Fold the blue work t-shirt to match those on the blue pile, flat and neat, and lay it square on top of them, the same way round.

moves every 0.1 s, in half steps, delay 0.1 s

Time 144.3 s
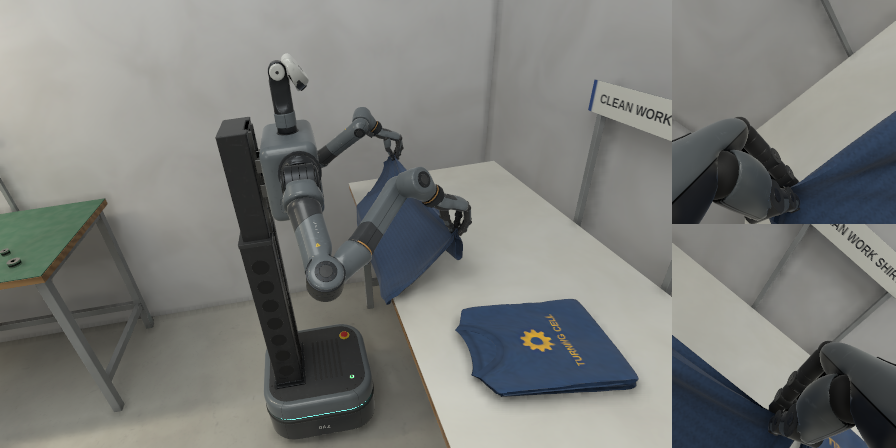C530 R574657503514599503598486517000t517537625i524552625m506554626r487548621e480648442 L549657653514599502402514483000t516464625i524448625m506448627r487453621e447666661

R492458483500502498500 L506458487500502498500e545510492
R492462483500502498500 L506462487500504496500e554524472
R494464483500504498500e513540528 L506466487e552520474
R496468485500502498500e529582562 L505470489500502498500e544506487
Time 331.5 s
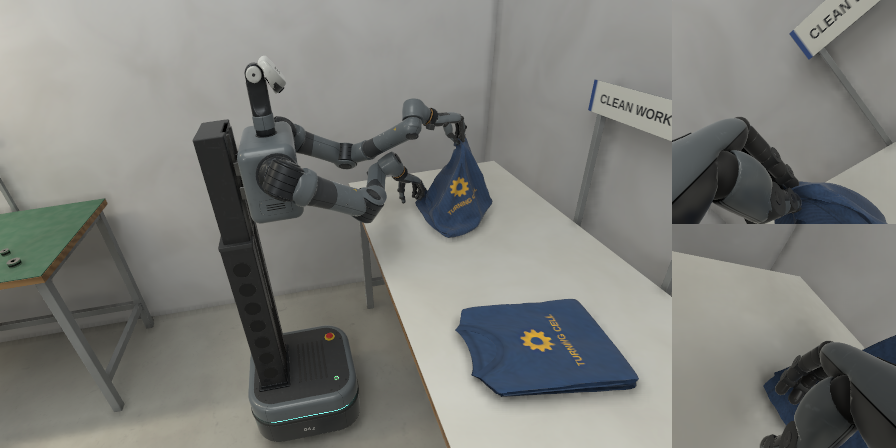C530 R562697630500600500586500550044t517516624i526577625m506577625r485577621e511647531 L603629607541590512413543475000t517465625i524448625m506448625r487453621e497646636

R529512512500514498500e502470531 L506500485500504502500
R527512510500514498500e499472532 L506500487
R525512510500514500500e491476535 L506500487500504502500
R525512508500512500500e487480536 L506500487
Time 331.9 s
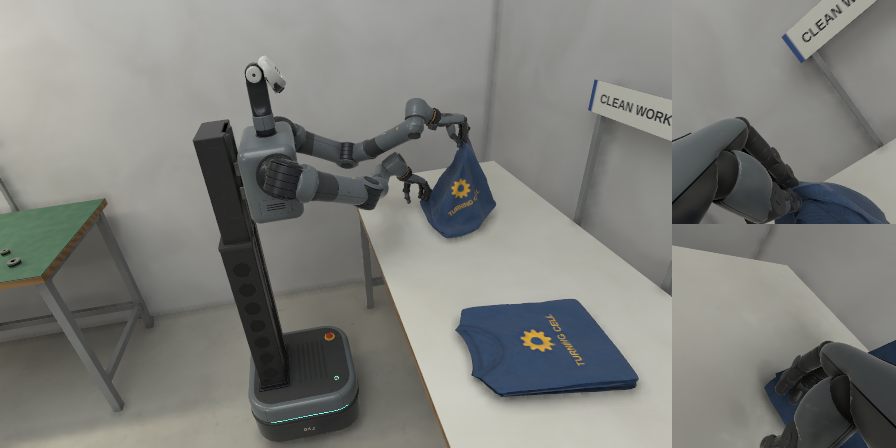C530 R568700632500600500591500541044t517516624i526577625m506577625r485577621e511640539 L605630604540591510412542477000t517465625i524448625m506448625r487453621e499645634

R521512507500510498500e483484536 L506500489
R518510505500510498500e481488534 L505500491500502500500
R516508504500508500500e477488531 L503498490
R508504503500504500500 L501500494498502502500
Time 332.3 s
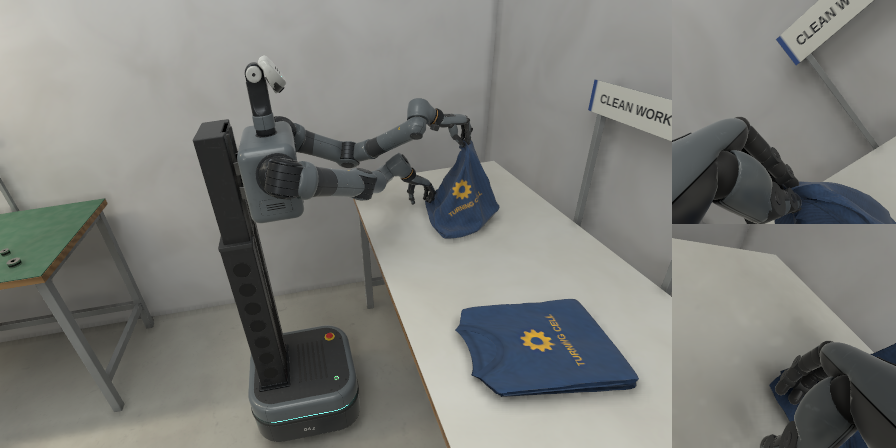C530 R573703634500600500595500532044t517516624i526577625m506577625r485577621e507636547 L607630602540591510411541479000t517465625i524448625m506448625r487453621e500644633

hold
L500498500500500500500
hold
hold
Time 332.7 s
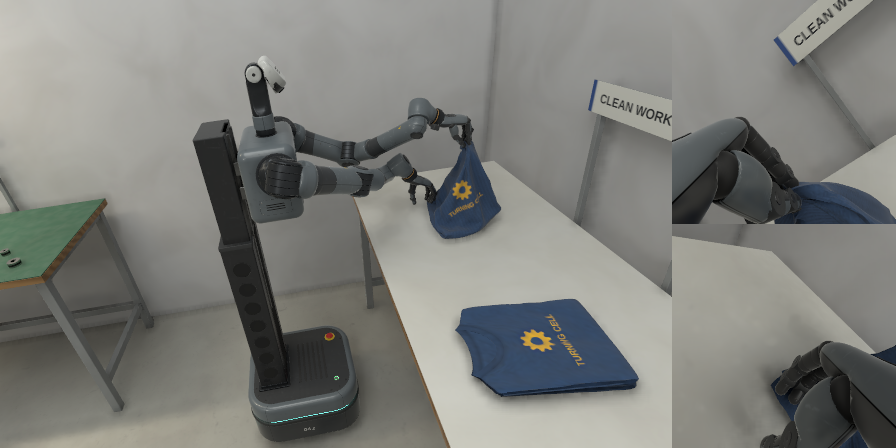C530 R574703634500600500595500531044t517516624i526577625m506577625r485577621e506635549 L607630601539592509411540479000t517465625i524448625m506448625r487453621e500644632

R500500500
hold
hold
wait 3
L496500499
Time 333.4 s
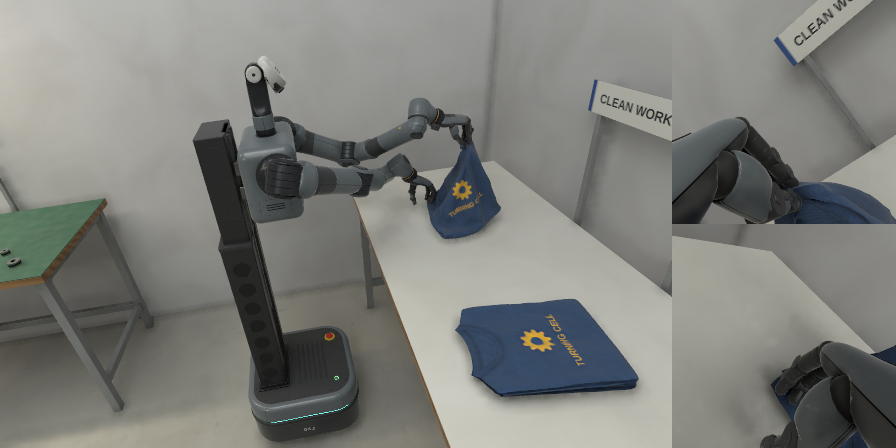C530 R574703634500600500595500531044t517516624i526577625m506577625r485577621e506635549 L607630601539592509411540479000t517465625i524448625m506448625r487453621e500644632

L492500499 B503500500
L488498498 B506500500
L486500496 B508500500
L482502497 B510500500
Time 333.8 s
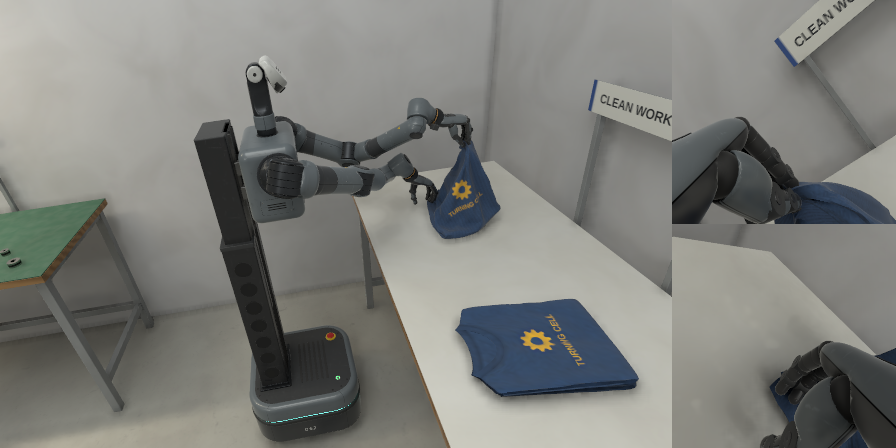C530 R576703634500600500595500531044t517516624i526577625m506577625r485577621e507635550 L606630601540591509411541479000t517465625i524448625m506448625r487453621e501644633

L476498497 B512500500
L472498496 B514500500
L472500496 B514500500
L474500496 B514500500
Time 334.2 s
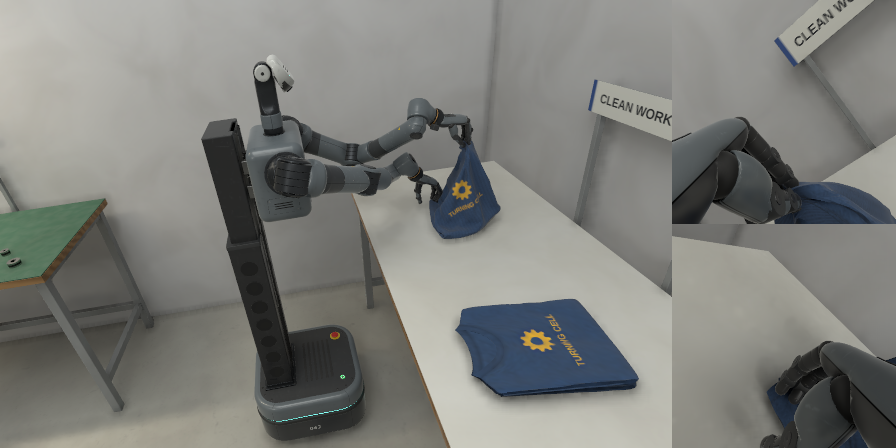C530 R581703635500600500595500531044t517516624i526577625m506577625r485577621e512635550 L606630601540591509411541479000t517465625i524448625m506448625r487453621e504647635

L474498496 B514500500
L474498496 B512500500
L480498497 B510500500
L484498498 B508500500
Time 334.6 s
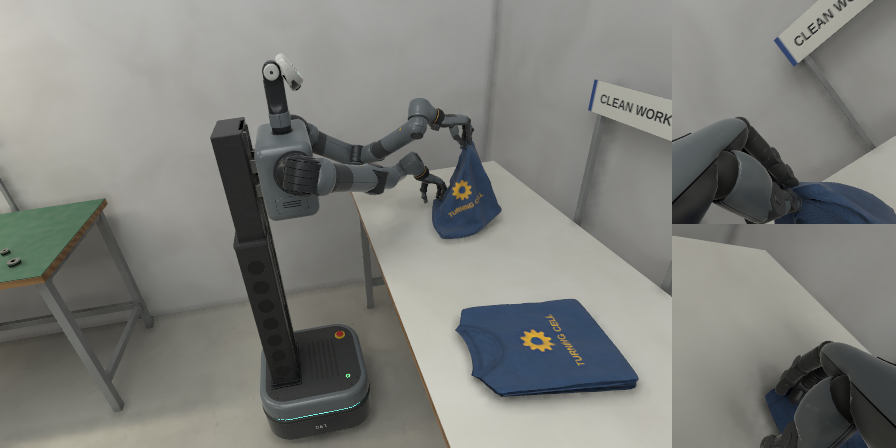C530 R587703636500600500595500531044t517516624i526577625m506577625r485577621e518635551 L607630601539591509411540479000t517465625i524448625m506448625r487453621e508650636

L488498496 B505500500
hold
hold
hold
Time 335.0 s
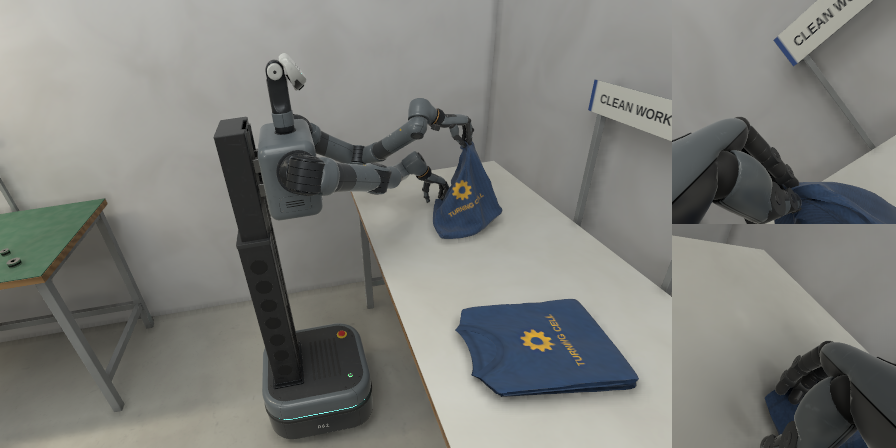C530 R589703636500600500595500531044t517516624i526577625m506577625r485577621e520635551 L607630601539592509411540479000t517465625i524448625m506448625r487453621e509651637

hold
hold
hold
hold
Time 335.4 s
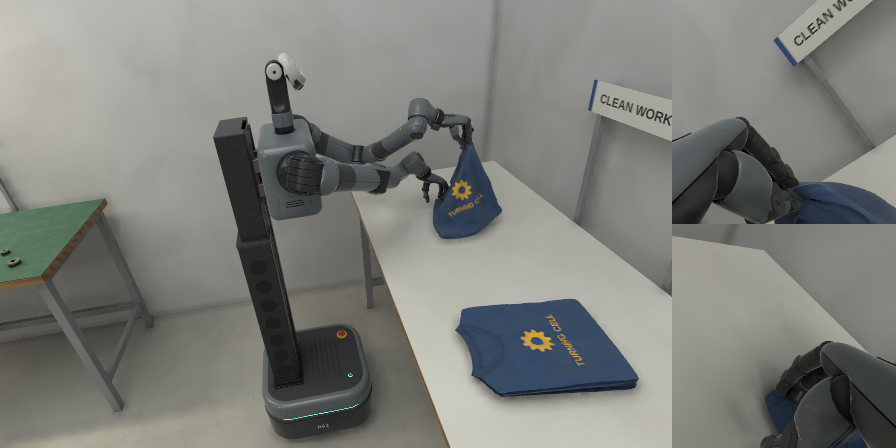C530 R589703636500600500595500531044t517516624i526577625m506577625r485577621e520635551 L607630601539592509411540479000t517465625i524448625m506448625r487453621e509650637

hold
hold
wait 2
R501500496500504500500
R499500494500506500500
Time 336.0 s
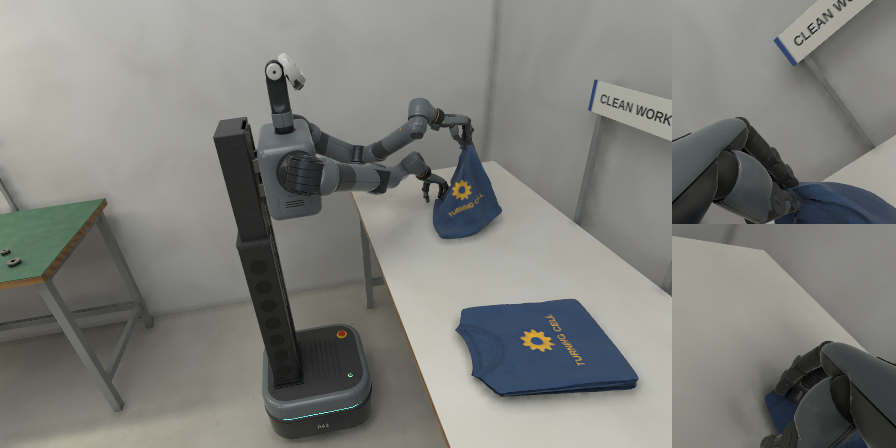C530 R589703636500600500595500530044t517516624i526577625m506577625r485577621e520635551 L607630601539592509411540479000t517465625i524448625m506448625r487453621e509650637

R497502492500508500500e509498495
R499504490500512500500e509492495
R499502490500512500500e507494497
R497502490500510500500e507498497
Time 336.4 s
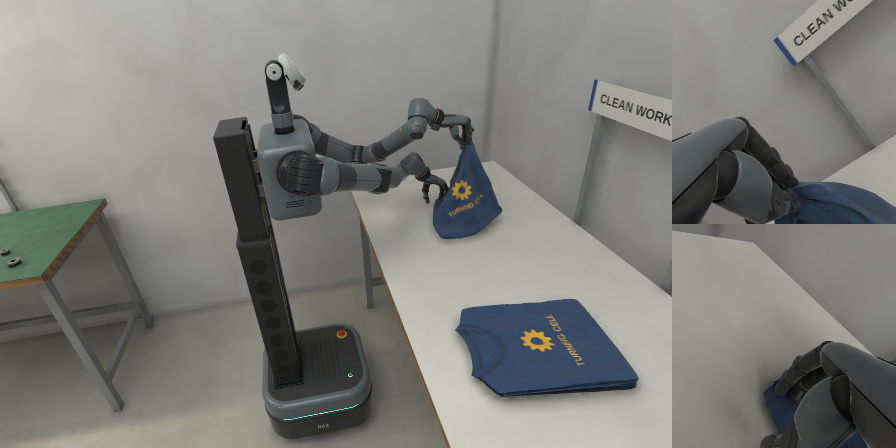C530 R589704634500600500597500523044t517516624i526577625m506577625r485577621e521635550 L607630601539592509411540479000t517465625i524448625m506448625r487453621e509651637

R497502492500510500500e504494499
R499502494500508500500e504494501
R501500496
hold
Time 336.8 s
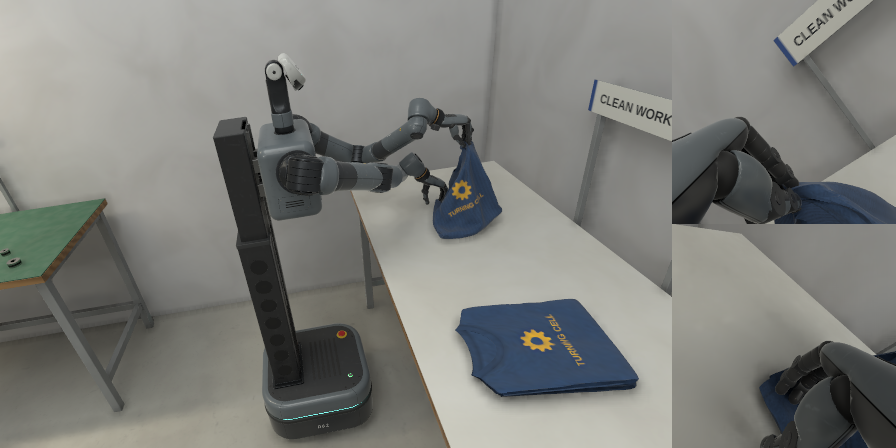C530 R588704633500600500599500517044t517516624i526577625m506577625r485577621e522634550 L607630601539592509411540479000t517465625i524448625m506448625r487453621e509651637

hold
hold
hold
R498500500501502496500t500505500i499495500m500495500r500495500
R496502499501502494500
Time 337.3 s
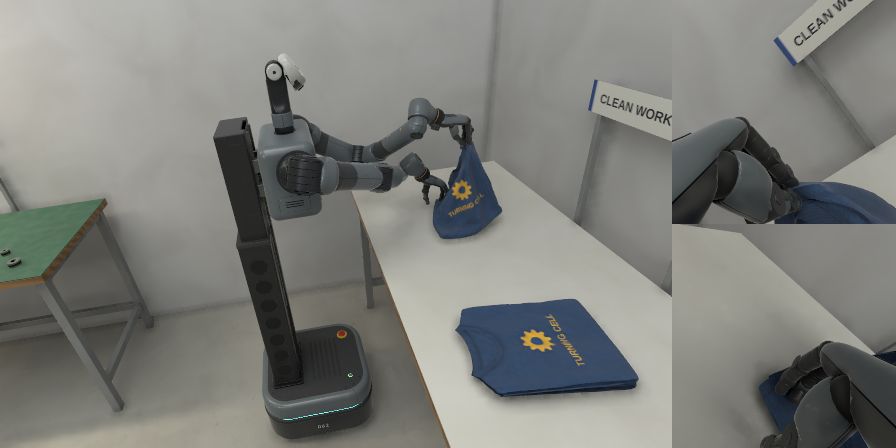C530 R588704633501600500599499517044t517516624i526577625m506577625r485577621e523634550 L607630601539592509411540479000t517465625i524448625m506448625r487453621e509651637

R496504497501500492500t500505500i499494500m500495500r500495500e509496491
R496506497501502490500t500501500i500499500m500499500r500496500e509492493
R494504499502502488500t500504499i500497499m500499499r501494500
R494504499502502488500t500501500i500499500m500498500r500499500e507498493
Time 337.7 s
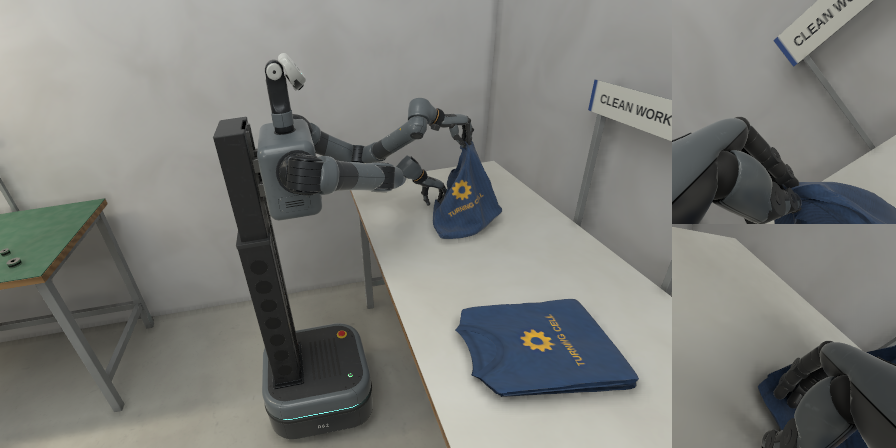C530 R588705633508600501599492515034t517521624i526571625m506572624r485571621e524633548 L607630601539592509411540479000t517465625i524448625m506448625r487453621e509650637

R496504497501502490500t500503500i500497500m500499500r500497500
R498504500501500492500t501509499i500494499m500497500r500497500e502494498
Rt500501500i500501500m500499500r500502500
hold
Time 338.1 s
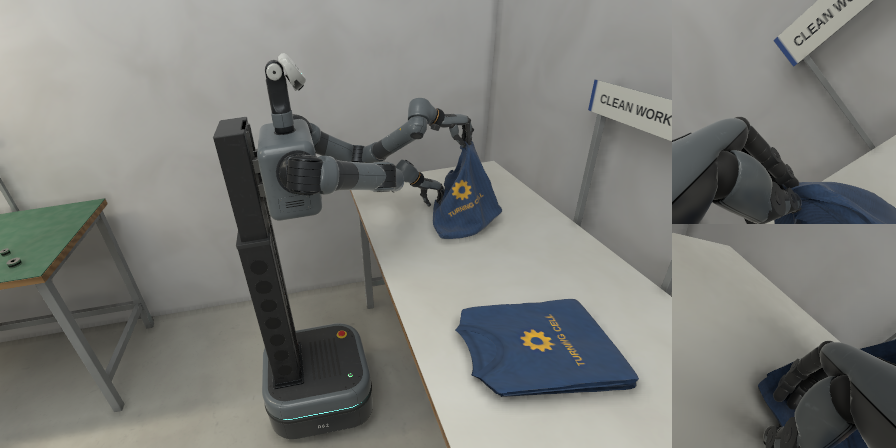C530 R588706632515599502598485514024t517527623i525566624m506570624r486567621e525633547 L607630601539592509411540479000t517465625i524448625m506448625r487453621e509651637

hold
R498500500i500501500
hold
Rt500499500
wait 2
R500502500
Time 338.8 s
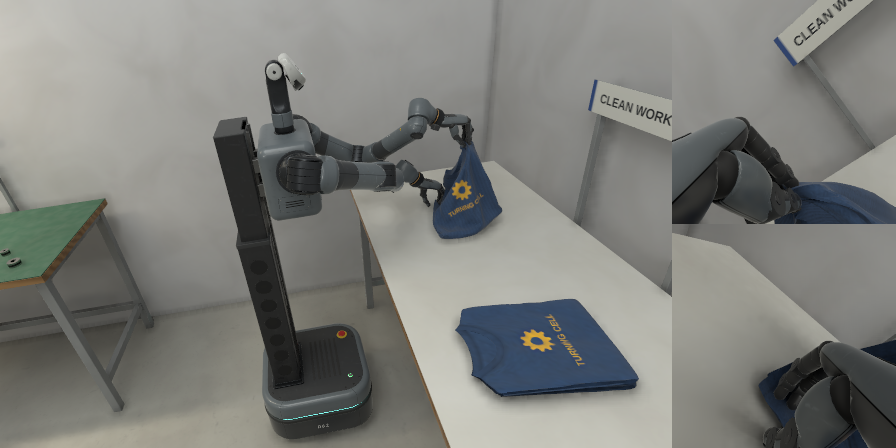C530 R587706633515599502598485514030t517524623i526570625m506569624r485571621e525632547 L607630601539592509411540479000t517465625i524448625m506448625r487453621e509651637

R500504500
hold
hold
hold
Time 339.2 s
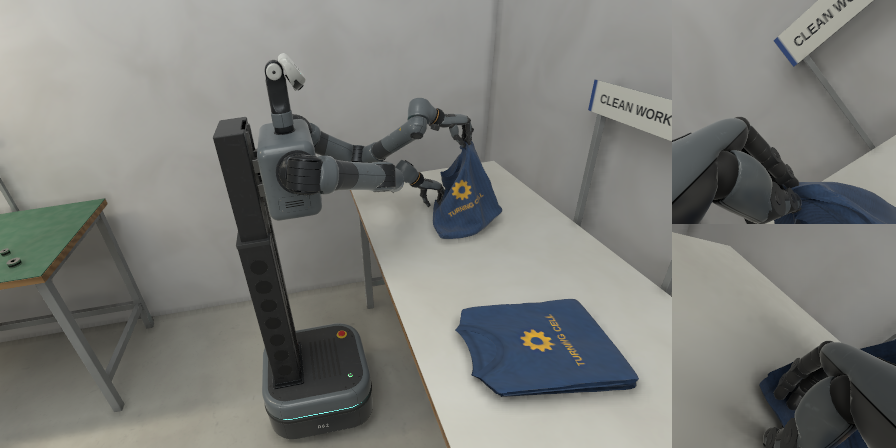C530 R587706633515599502598485514029t517524623i526570625m506569624r485571621e525633547 L607630601539591509411540479000t517465625i524448625m506448625r487453621e509650637

hold
hold
Rt500499501
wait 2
R500504500
hold
R498504500t500504500i500497500m500497500r500495500
R496504499500500498500t500506500i500496500m500496500r501494500
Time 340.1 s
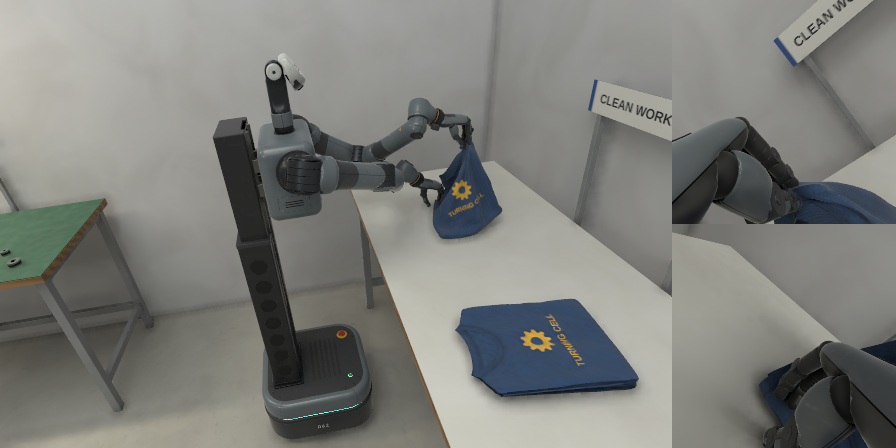C530 R587706633514599502598485514029t517524624i526570625m506569624r485571621e525633547 L607630601539591509411540479000t517465625i524448625m506448625r487453621e509651637

R494502499501500496500i500496500m500496500r501494500
R494502497501500494500t500506499i500495500m500496500r501494500
R494502497501500494500t500505499i500496500m500496500r501494500
R494500497501500494500t500505500i500495500m500496500r501494500
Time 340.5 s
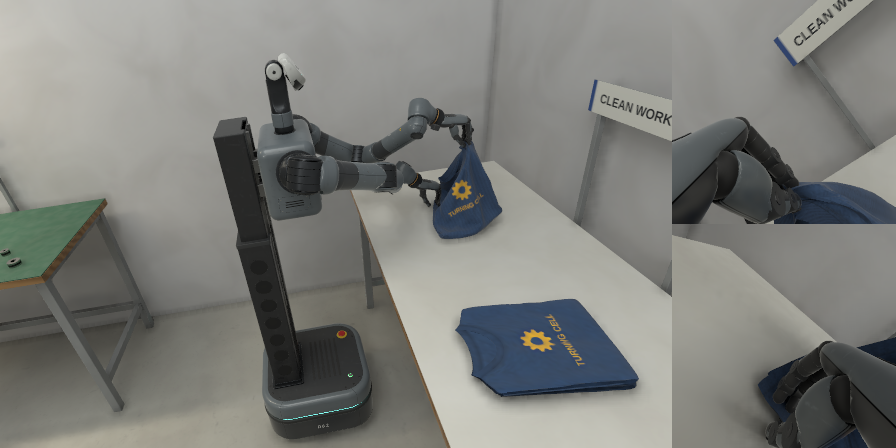C530 R586706632517598502597483514017t517531623i525564625m506564624r486562621e526633546 L607630601539592509411540479000t517465625i524448625m506448625r487453621e509651637

R494500499501500494500i500495500m500496500r501494499
R492500499501500494500t500503500i500495500m500496500r501494499
R492498499t500504500i500495500m500495500r501494500
R494498499501500496500t500504500i500495500m500495500
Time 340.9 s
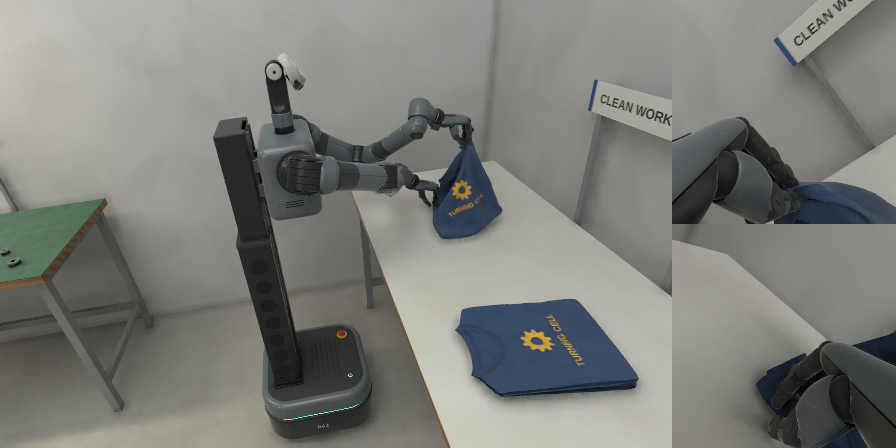C530 R585706632521598503597478514007t517535623i525558625m506559624r487555621e526633545 L607630601539592509411540479000t517465625i524448625m506448625r487453621e509651637

R494498499501500494500t500504500i500495500m500495500r500495500
R496500499501500494500t500504500i499495500m500495500r500495500
R498498500501500496500t500504500i499494500m500495500
Rt500505500i499494499m500495500
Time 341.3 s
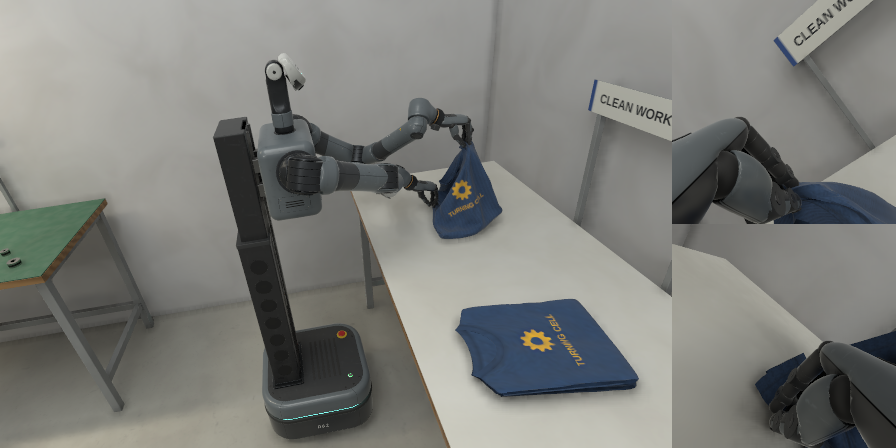C530 R584706632525597503596475514000t516540624i524553625m506553625r487549621e527633544 L607630601539592509411540479000t517465625i524448625m506448625r487453621e509650637

Rt500506500m500495500
Rt501505499i500497499m500499499
Rt502510497i499493498m500497499
Rt502517494i499489496m500495498
Rt503522491i499486494m500493497
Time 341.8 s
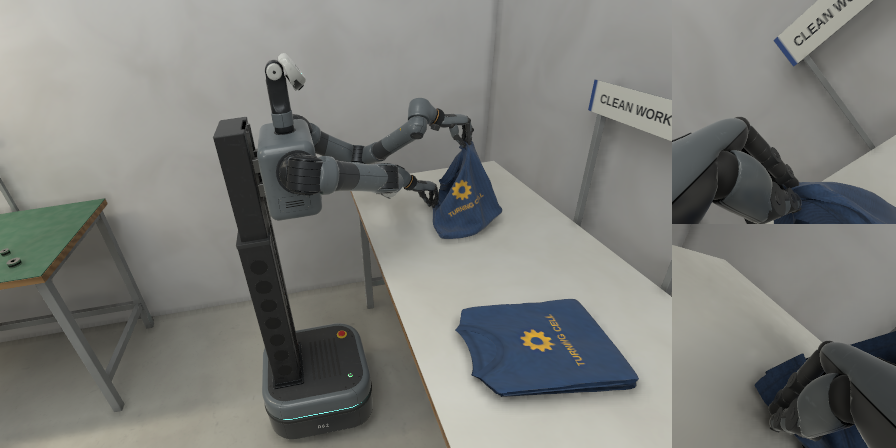C530 R584706632525597503596474514000t516541624i524551625m506550625r487548621e527633544 L607630601539592509411540479000t517465625i524448625m506448625r487453621e509651637

hold
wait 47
R494496497500498500500
R487490494
R483486491500496500500
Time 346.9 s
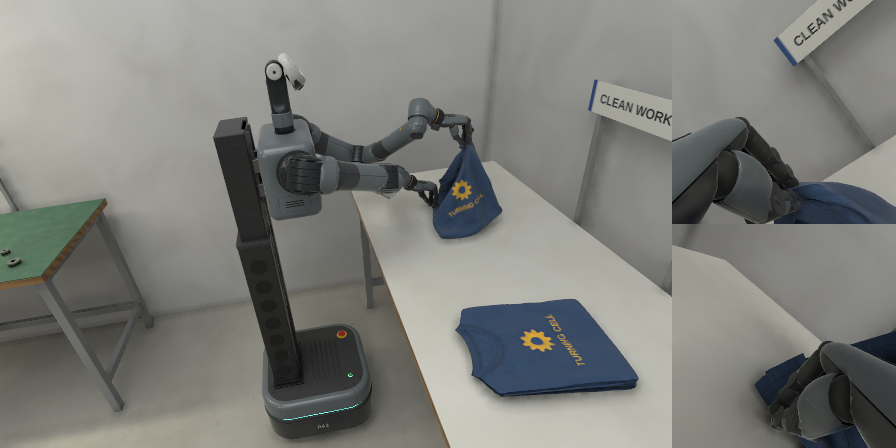C530 R583706632525597503596475515000t515543624i524550625m506550625r487548621e527633544 L607630601539592509411540479000t517465625i524448625m506448625r487453621e509651637

R479486489500494500500
R478488487500494500500e520482477
R474490486500494500500
R474492486500494500500t501500500i500501500m500502499r500504500
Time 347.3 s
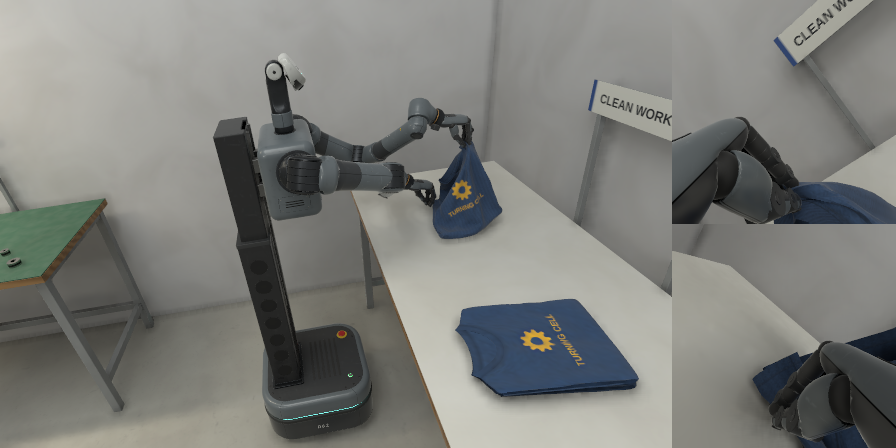C530 R579703630525597505595474518000t515543624i524550625m506550625r487548621e531630539 L607630601539592509411540479000t517465625i524448625m506448625r487453621e509650637

R471492488500494500500t501499500i500502500
R473494488500494502500
R476496486500494502500t500501499i500499499
R477498489500494500500t500503499i500498499m500499500
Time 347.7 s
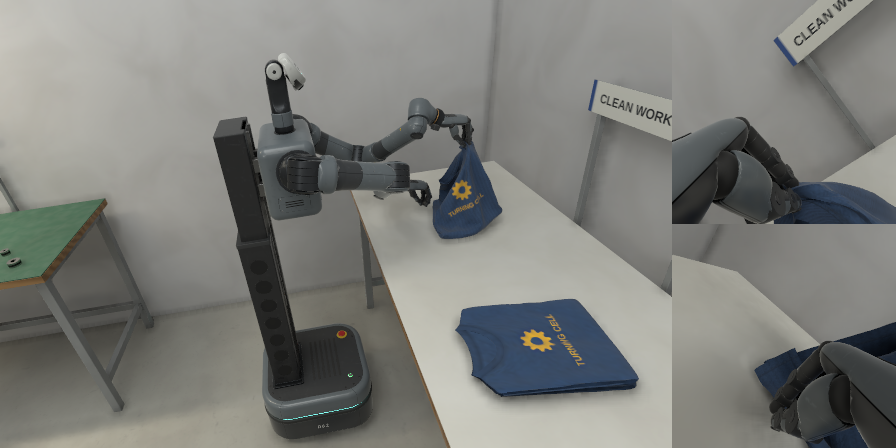C530 R573701627525597506594474523000t516541624i524553625m506552625r487551621e534628534 L607630601539592509411540479000t517465625i524448625m506448625r487453621e509650637

R481498489t501504499i500497499
Rt501504498
Rt501503498m500498499
Rt501503499
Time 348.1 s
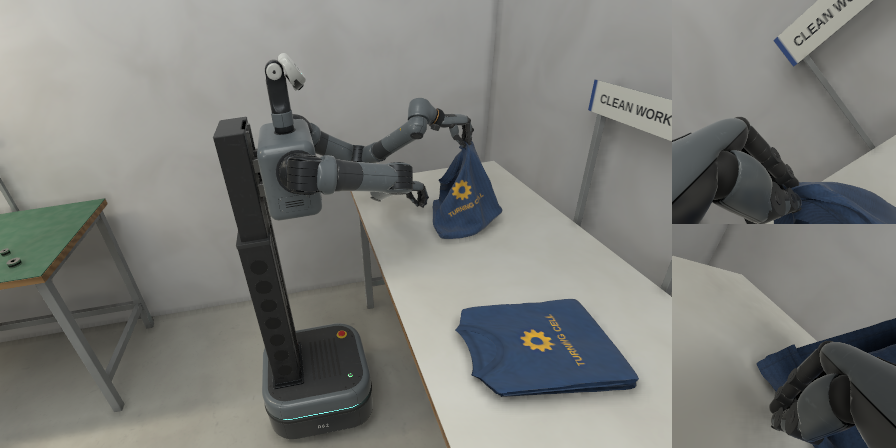C530 R570700625525597507593474525000t516542624i524553625m506552625r487551621e536628531 L607630601539592509411540479000t517465625i524448625m506448625r487453621e509650637

R498500500t501504499
R498500500
R498498498m500499500
R492492483500498502500t500497500i500504501m500506501r499506500e510486485
R485482465t500484501i501512501m500515501r499514501
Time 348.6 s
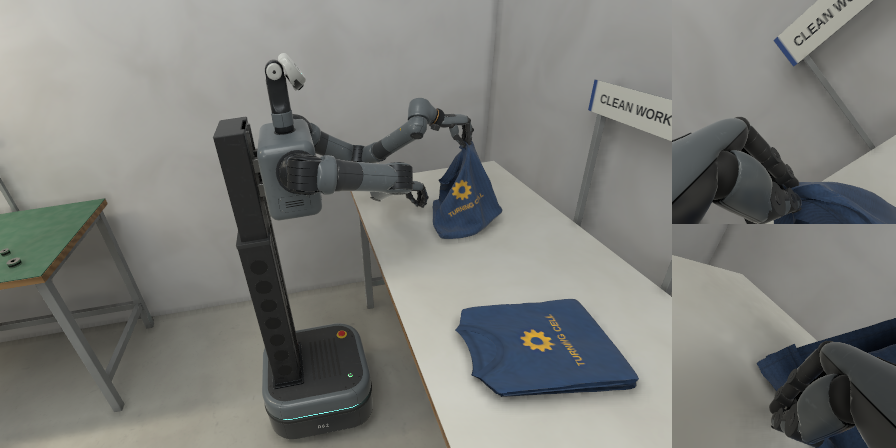C530 R569701625525597507593474525000t516542623i524552625m506551625r487552621e536628531 L607630601539592509411540479000t517465625i524448625m506448625r487453621e509650637

R482478455499500504500t500477501i502521501m500526502r498523500
R479476447t500479500i502517500m500518499r498517500
R480474441497500504500i501513499m500511499r499511499e518472448
R483474437497500506500r500505499
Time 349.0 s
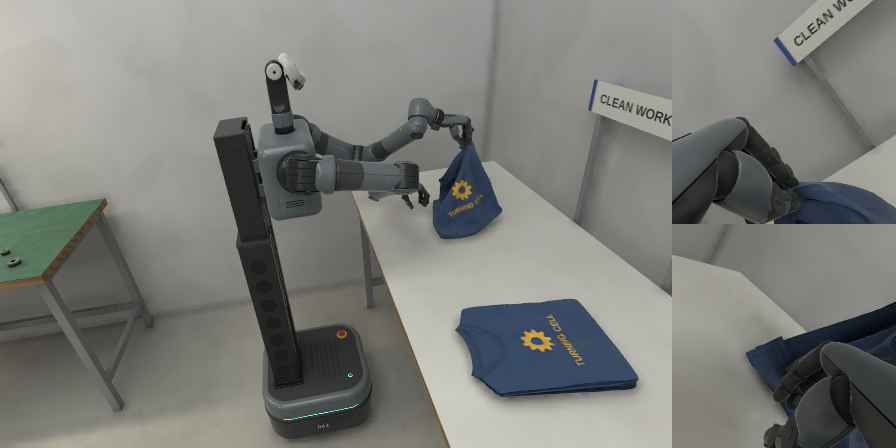C530 R565696616523597507594476526034t516522624i526570626m506573626r485572622e539624521 L607630601539592509411540479000t517465625i524448625m506448625r487453621e509650637

R488476432497500506500t501498500
R492478426497498506500
R498478419497498506500i500501500e503470422
R500478415499498506500e498464417
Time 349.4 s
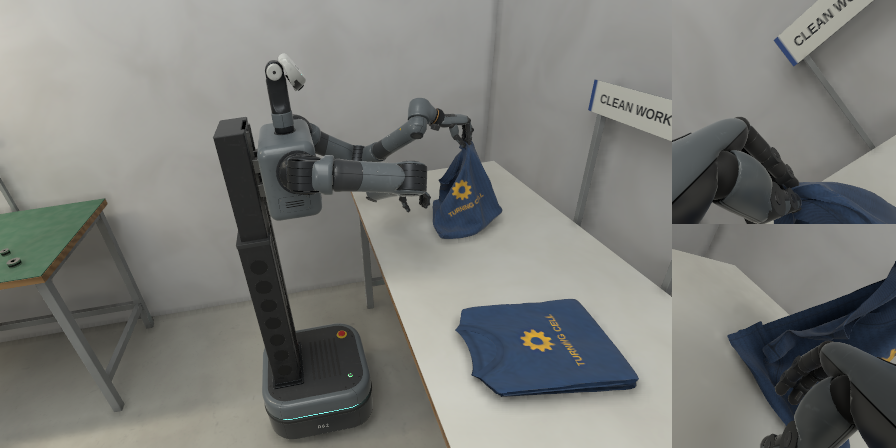C530 R562691601520598506594480527044t517516624i526576625m506577625r485577621e542618506 L607630601539592509411540479000t517465625i524448625m506448625r487453621e509651637

R503480411499498506500e491468412
R503482409497498506500e483468409
R505482408497498506500e476466412
R507484408497498506500e469468409
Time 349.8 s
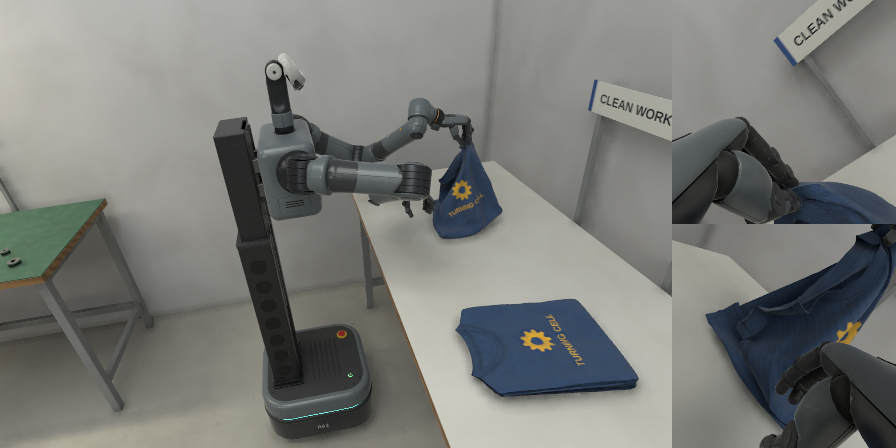C530 R562686581516599505594483529044t517516624i526577625m506577625r485577621e540611487 L607630601539592509411540479000t517465625i524448625m506448625r487453621e509651637

R508486406e461466409
R509486408
R513486411500500502500
R513490413
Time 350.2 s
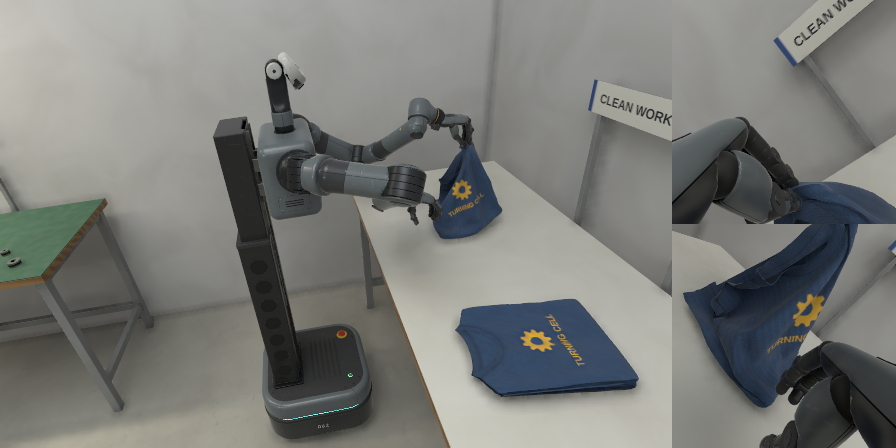C530 R564683561514599504594485530044t517516624i526577625m506577625r485577621e531604467 L607630601539592509411540479000t517465625i524448625m506448625r487453621e509650637

R516490417
R518492420
R517492426e442474453
R516492430e445472462
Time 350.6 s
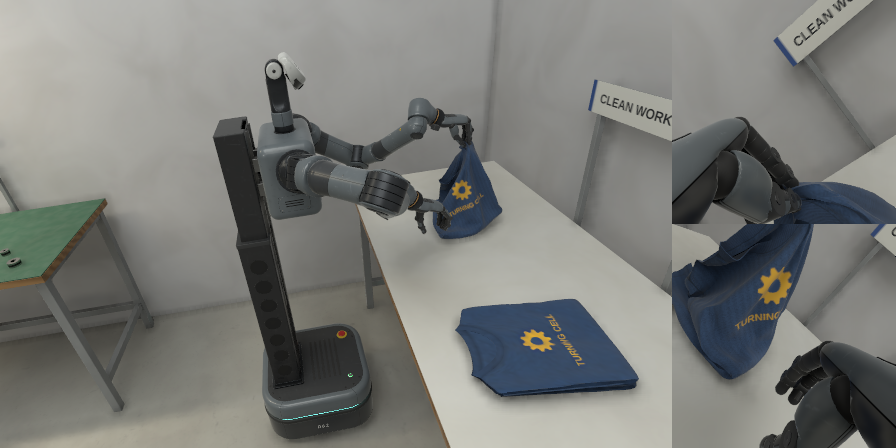C530 R568680542513599504594486530044t517516624i526577625m506577625r485577621e518599452 L607630601539592509411540479000t517465625i524448625m506448625r487453621e509650637

R517494436
R518496442
R518496448
R515496456
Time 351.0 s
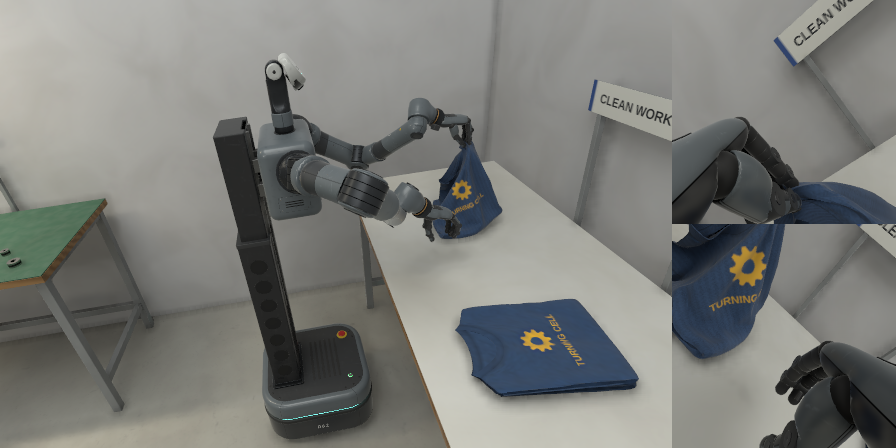C530 R571679527513599504594486530044t517516624i526577625m506577625r485577621e506595445 L607630601539592509411540479000t517465625i524448625m506448625r487453621e509650637

R508498475
hold
R500500500
hold
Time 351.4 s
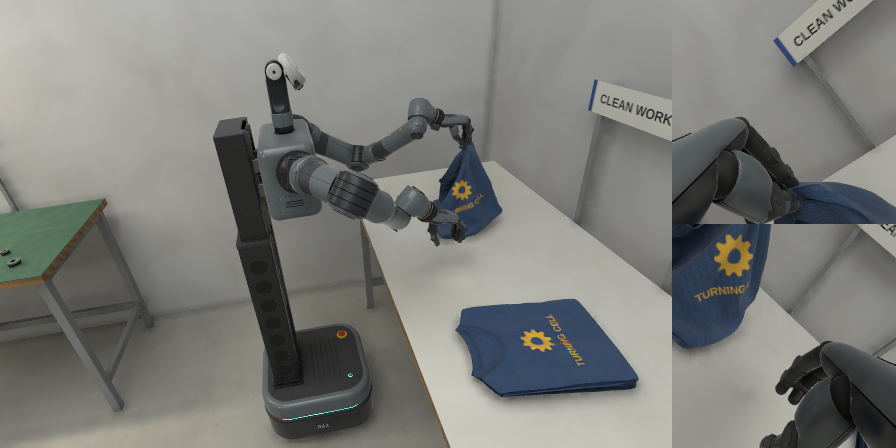C530 R573679521513599504594486530044t517516624i526577625m506577625r485577621e502594443 L607630601539592509411540479000t517465625i524448625m506448625r487453621e509650637

hold
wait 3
Lt502476491i500499500
Li500496501
Li500496501
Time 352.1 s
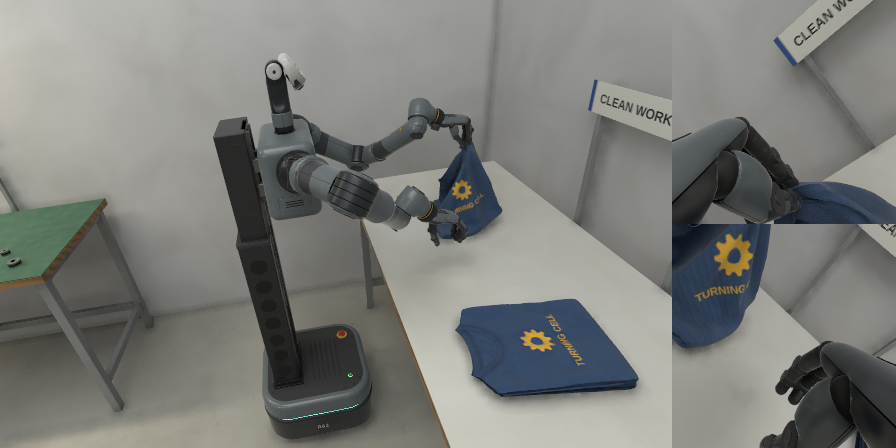C530 R573679521513599504594486530044t517516624i526577625m506577625r485577621e502594443 L607630601539592509411540479000t518464625i524447626m506448625r487453621e509650637

Lt502480492i500496501
Li500496501
Li500496500
Li500496500
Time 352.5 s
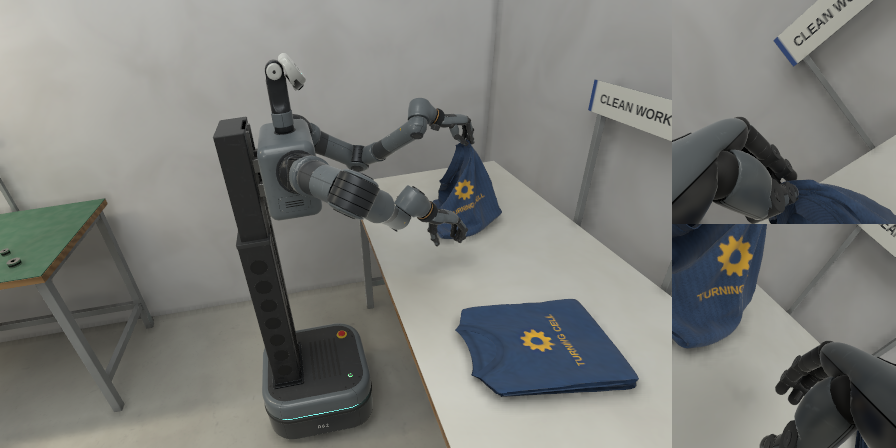C530 R573679521513599504594486530044t517516624i526577625m506577625r485577621e502594443 L607630601539592509411540479000t519456622i525437628m506446626r487453621e509650637

hold
hold
hold
hold
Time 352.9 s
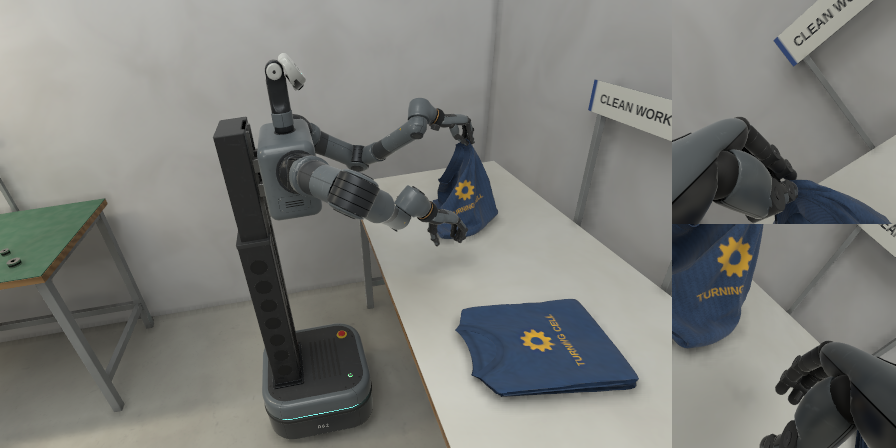C530 R573679521513599504594486530044t517516624i526577625m506577625r485577621e502594443 L607630601539592509411540479000t520455622i525436628m506446626r487453621e509650637

hold
hold
hold
hold
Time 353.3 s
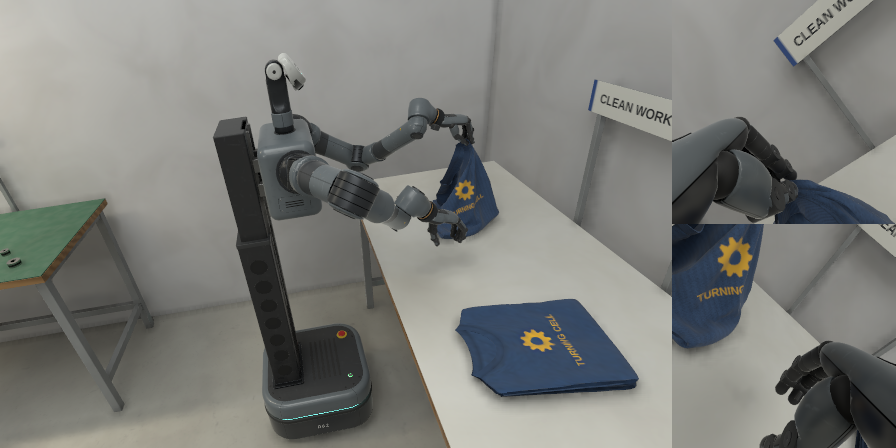C530 R573679521513599504594486530044t517516624i526577625m506577625r485577621e502594443 L607630601539592509411540479000t520455622i525436628m506446626r487453621e509650637

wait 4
R498498512499494496500t500499500i500501500m500501500r500501500
R494496525497490492500t500494500i501507500m500507500r499507500
R493496533497488490500t500488500i501512500m500512500r499512500 Li500496501
R493494537496486487500t500488500i501512500m500512500r499512500
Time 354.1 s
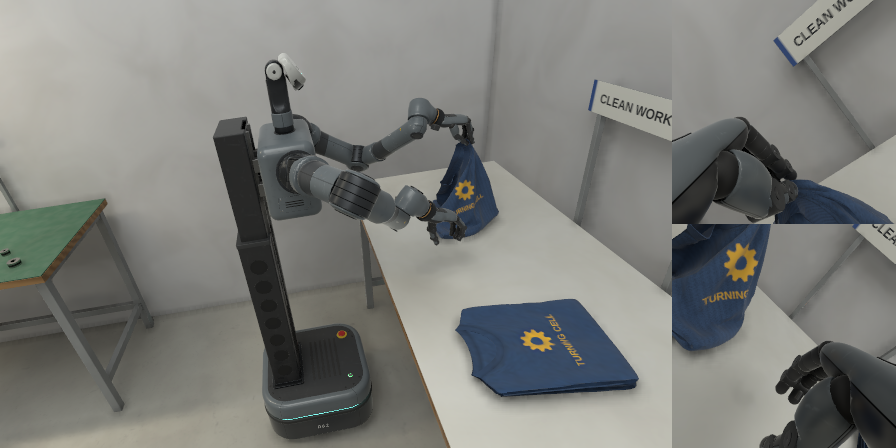C530 R573678524516599503593484534048t517515624i526579625m506579625r485579621e503594443 L607630601539592509411540479000t520454622i525436628m506446626r487453621e509650637

R492494541496482487500 Li500496501
R492494543494482485500 Li500496500
R491494547494480483500e526510514 Li500496500
R491494549494480483500e530508518
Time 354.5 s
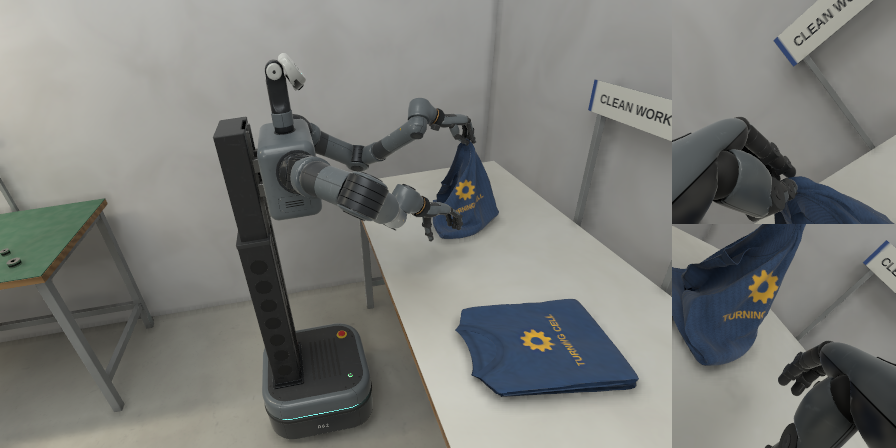C530 R572677533526597502586476546071t517503624i528591625m506590625r483591621e508597445 L607630601539592509411540479000t520452621i525432628m506446626r487453621e509650637

R491494551494478483500
R490494553494478483500
R490492553493478481500
R490492555493476479500
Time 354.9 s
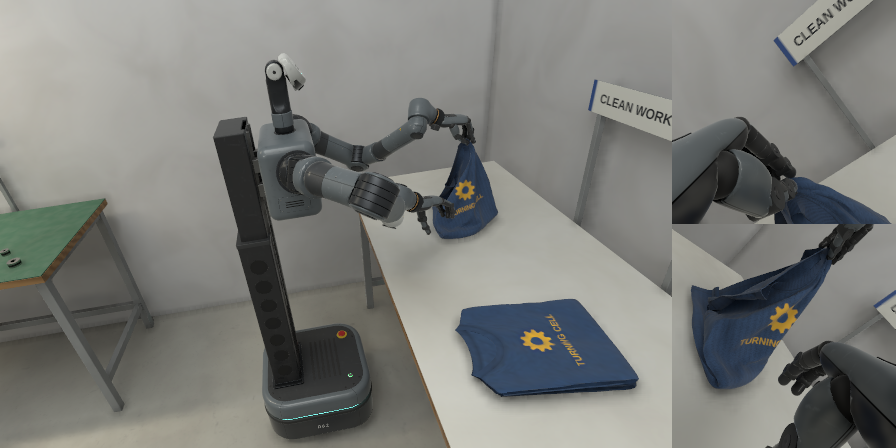C530 R570676544538592502573468560071t517503624i528591625m506591625r483591621e514600449 L607630601539592509411540479000t520452621i525432628m506446626r487453621e509651637

R490494557493476479500
R487494559493474481500e534508531
R487492559493474481500
R489492559493476479500
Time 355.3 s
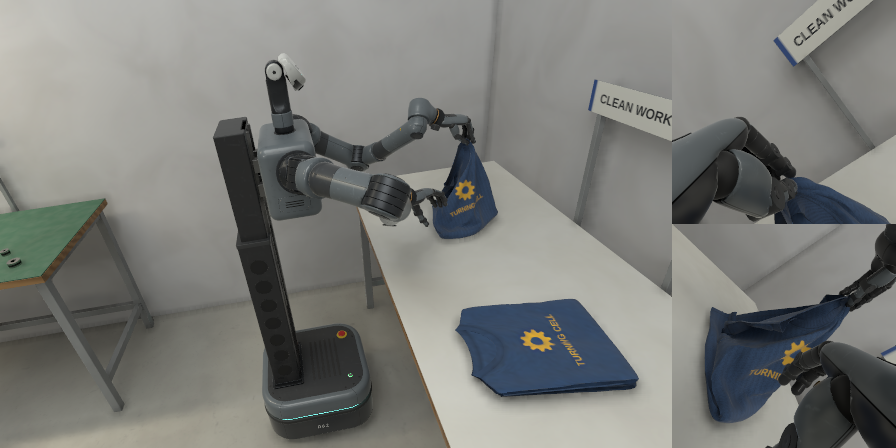C530 R569674557551586505555462575071t517503624i528591625m506591625r483591621e522603456 L607630601539592509411540479000t521452621i525432628m506446626r487453621e509651637

R490494557493476479500
R490494557493474481500
R490494555493476481500e527506534
R490492555495476481500e525502536
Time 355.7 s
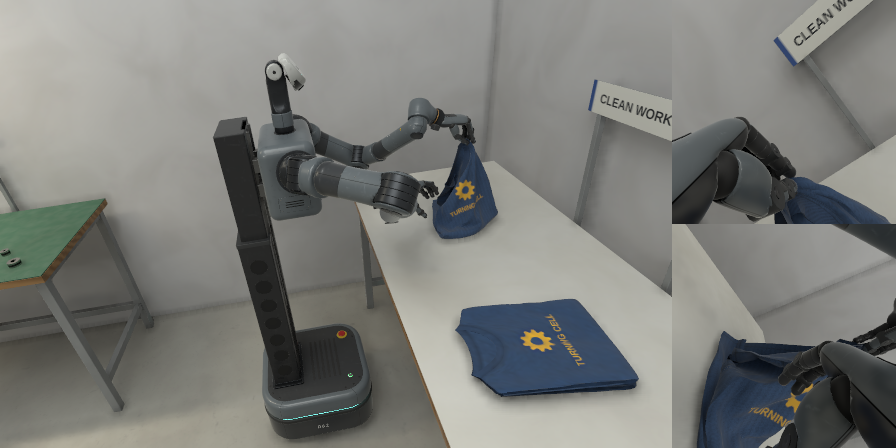C530 R567672570563577511534461585071t517503624i528591625m506591625r483591621e528606463 L607630601539592509411540479000t521452621i525432628m506446626r487453621e509651637

R490492555495476481500e523504536
R490494553493476481500e521504537
R493494549493478481500e521500535
R491496545494480483500e517502533
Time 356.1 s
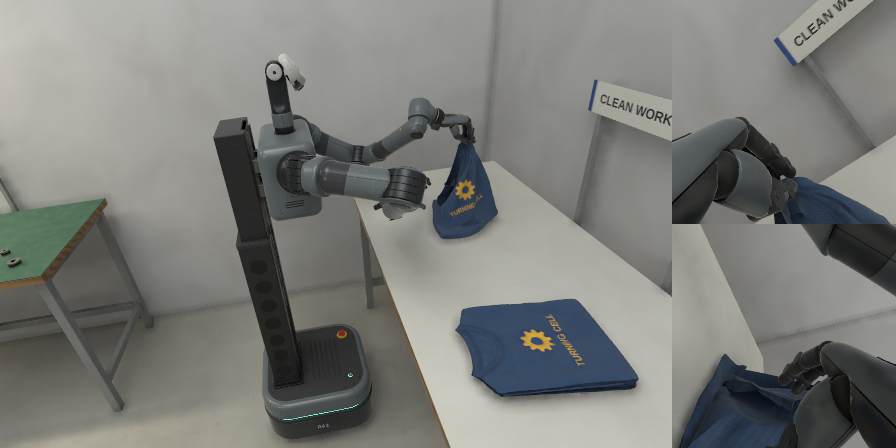C530 R565670583571568519512462592071t517503624i528591625m506591625r483591621e534606471 L607630601539592509411540479000t521452621i525432628m506446626r487453621e510650637

R491496545494480485500
R494496544494480485500
R494494540496482487500
R495494536496484487500
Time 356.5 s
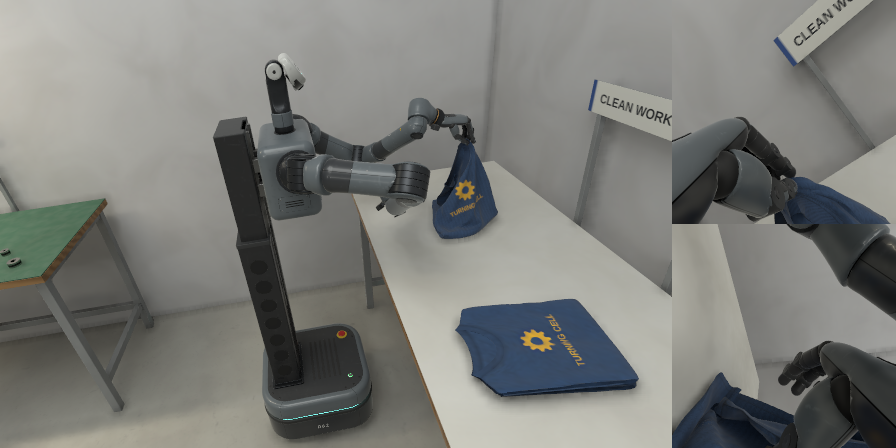C530 R564669593576560527493467594071t517503624i528591625m506591625r483591621e537607478 L607630601539592509411540479000t521452621i525432628m506446626r487453621e509650637

R495496532496486487500e510496526
R494496525497488492500
R496498514499494496500
hold
